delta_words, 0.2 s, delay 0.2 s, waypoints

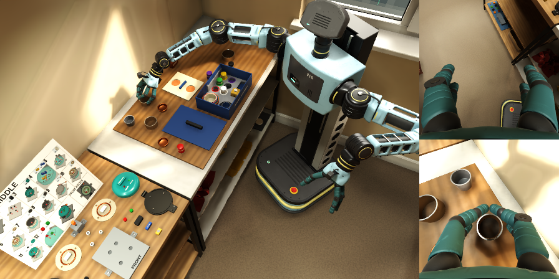R -438 1251 1157, -58 71 -39, -56 0 83, 0, tips 19 -8 131, 19 8 131, -19 40 131, -19 -40 132. L 304 1105 513, -49 79 -37, -61 0 79, 112, tips 19 66 131, 19 -66 131, -19 -66 131, -19 66 131. Base. Camera 1316, -6 82 57, 100 7 0

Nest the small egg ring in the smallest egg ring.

R down 18 cw 1 tipleft 1t500500500i500499500m500500500r500500500 L right 1 tipaway 0 B500500501
